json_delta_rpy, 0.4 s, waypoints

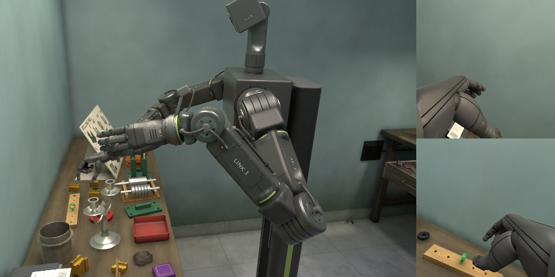R 622 -45 128, 32 36 -88, 93 8 37, 18, tips 13 18 105, 12 61 106, 6 36 62, -8 33 55, -18 33 50. L 421 361 443, 63 -71 -31, -75 -67 1, 81, tips 13 10 103, 18 -89 104, 3 -90 105, -11 -90 102, -24 -88 86. Base. Camera 302 1088 689, -10 -94 -33, -100 9 5

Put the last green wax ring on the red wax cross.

{"right": {"position": {"x": 35.8, "y": 26.7, "z": -52.9}, "rotation": {"roll": -11.5, "pitch": 4.3, "yaw": -0.1}, "thumb": {"thumb_x": 0.1, "thumb_y": 0.1, "thumb_z": 0.0}, "index": {"index_x": 0.7, "index_y": 0.2, "index_z": -0.1}, "middle": {"middle_x": 0.0, "middle_y": 0.0, "middle_z": 0.1}, "ring": {"ring_x": -0.1, "ring_y": 0.5, "ring_z": -0.6}, "little": {"little_x": 0.4, "little_y": -0.4, "little_z": -0.4}}, "left": {"position": {"x": -0.3, "y": 0.3, "z": 0.0}}, "base": {"forward": 0.0, "left": -0.2, "turn_left": 0.0}}
